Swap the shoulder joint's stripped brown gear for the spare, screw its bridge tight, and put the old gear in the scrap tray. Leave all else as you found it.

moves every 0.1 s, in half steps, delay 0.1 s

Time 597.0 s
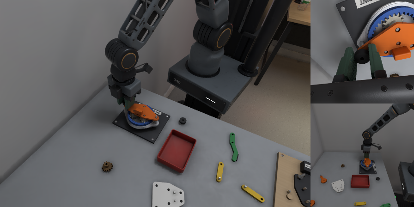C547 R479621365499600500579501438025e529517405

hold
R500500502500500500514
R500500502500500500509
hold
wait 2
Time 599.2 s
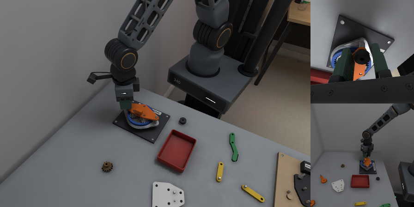C547 R479621366499600500468499595034e529517405

R500500500500384500500
R500500500500384500500
R500498500500384500500
R500500500500384500500
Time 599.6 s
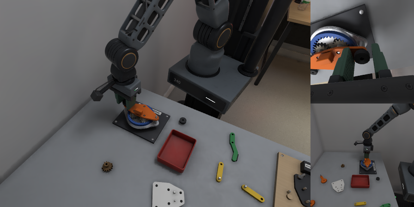C547 R479621366499600500408499540034e529517405

R500500500500384500500
R500500500500384500500
R498500500500384500500
R500500500500384500500
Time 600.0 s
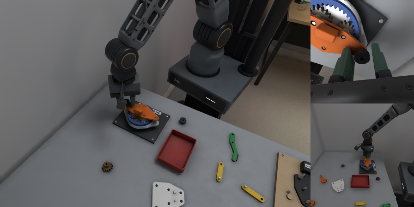C547 R479621365499600500409499459034e529517405

R500500500500384500500
R500500500500384500500
R500500500500384500500
R500500500500384500500
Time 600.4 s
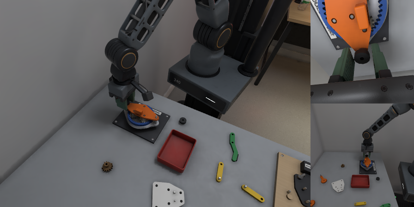C547 R479621366499600500460500409034e529517405

R500500500500384500500
R500500500500386500500
R500500500500420500500
R500500500500466500500
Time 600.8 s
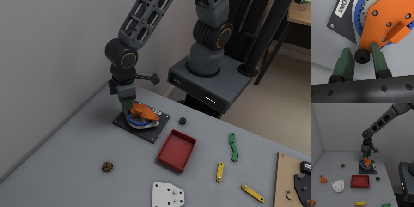C547 R479621365499600500538500408034e529517405

hold
hold
R500498500500502500486
hold
R500498500500502500500
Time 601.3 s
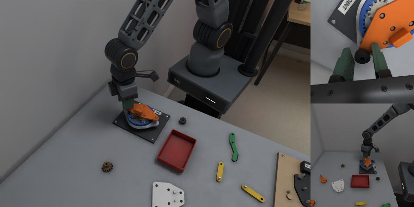C547 R479621365499600500544500410034e529517405

R500500500500510500500
R500500500500548500500
R500500502500590500500
R500500502500612500492
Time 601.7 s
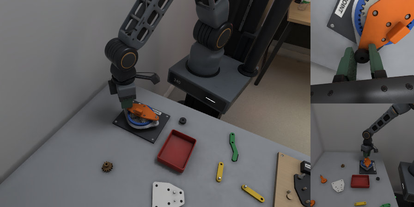C547 R479621365499600500513500401024e529517405

R500500502500614500500
R500500500500616500500
R500500500500616500500
R500500500500616500500
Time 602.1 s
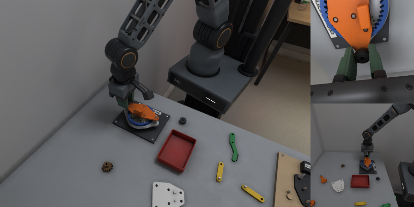C547 R479621366499600500435500424024e529517405

R500500500500616500500
R500500500500616500500
R500500500500616500500
R498500500500616500500
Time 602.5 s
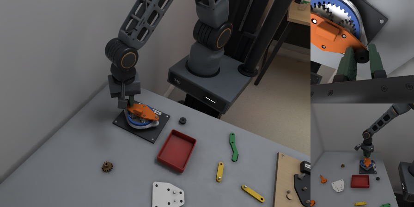C547 R479621366499600500401499486024e529517405

R498500500500616500500
R498500500500616500500
R498500500500616500500
R498500500500616500500
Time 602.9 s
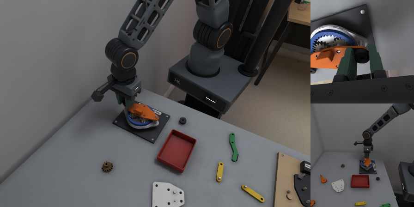C547 R479621366499600500423499564024e529517405

R498500500500616500500
R498500500500616500500
R498500500500616500500
R498500500500616500500
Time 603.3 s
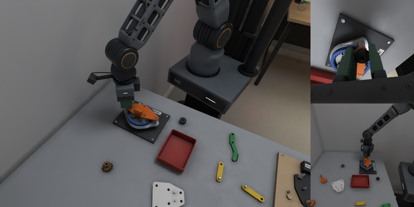C547 R479621365499600500506500600024e529517405

R498500502500616500500
R498500502500616500500
R498500502500616500500
R498500502500616500500
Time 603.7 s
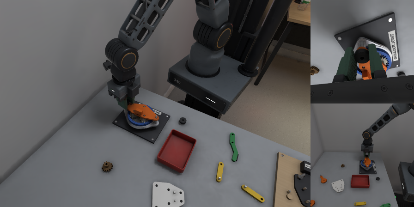C547 R479621365499600500578501563024e529517405

R498500502500616500500
R498500502500616500500
R498500502500614500500
R498500502500616500500
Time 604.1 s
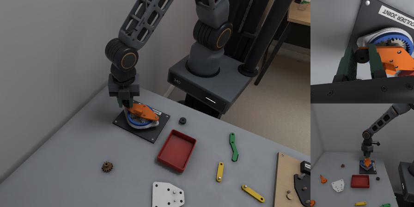C547 R479621365499600500599501485024e529517405

R500500502500608500500
R500500502500570500500
hold
hold
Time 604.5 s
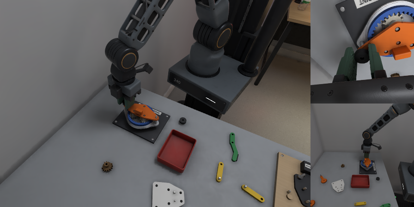C547 R479621365499600500579501438024e529517405

R500500502500500500500
hold
R500500502500500498514
R500500502500500498510
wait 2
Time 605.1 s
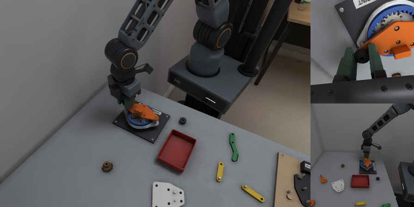C547 R479621365500600500578500438029e529517405

R500500500500492500500
R500500500500452500500
R500500500500410500500
R500500500500388500500
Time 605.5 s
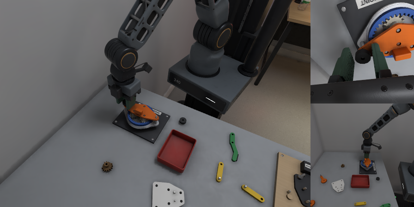C547 R479621366500600500590500456034e529517405

R500500500500384500500
R500500500500384500500
R500500500500384500500
R500500500500384500500
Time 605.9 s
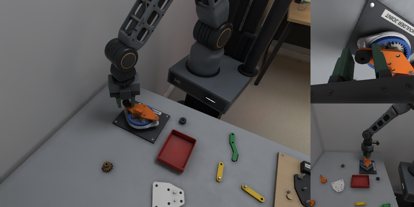C547 R479621366499600500593500537034e529517405

R500500500500384500500
R500500500500384498500
R500500500500384498500
R500500500500384500500
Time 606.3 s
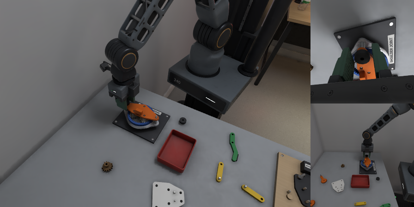C547 R479621366500600501535500594034e529517405

R500500500498384500500
R500500500500384500500
R498500500500384500500
R500500500500384500500
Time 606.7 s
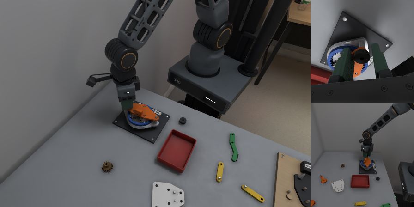C547 R479621366499600500454499589034e529517405

R500500500500384500500
R500500500500384500500
R500500500500384500500
R500500500500384500500
